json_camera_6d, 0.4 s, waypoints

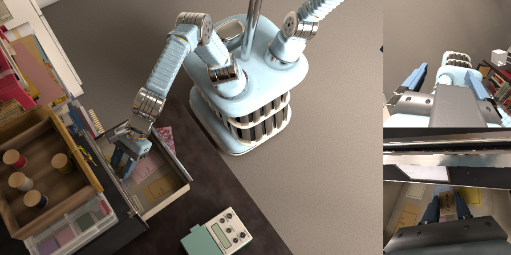R -206 121 958, -42 81 41, -79 -55 28, 37. L 660 -274 1073, 2 43 90, -84 50 -22, 94. Camera 1026, -2 -43 -90
{"right": {"position": [-0.206, 0.121, 0.958], "rotation": [-0.452, 0.199, -0.869, -0.785, -0.551, 0.282], "gripper": 0.037}, "left": {"position": [0.660, -0.274, 1.073], "rotation": [0.545, 0.752, -0.371, -0.838, 0.499, -0.219], "gripper": 0.094}}

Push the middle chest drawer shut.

{"right": {"position": [-0.206, 0.121, 0.958], "rotation": [-0.451, 0.198, -0.870, -0.788, -0.545, 0.285], "gripper": 0.055}, "left": {"position": [0.660, -0.274, 1.073], "rotation": [0.545, 0.752, -0.371, -0.838, 0.499, -0.220], "gripper": 0.094}}
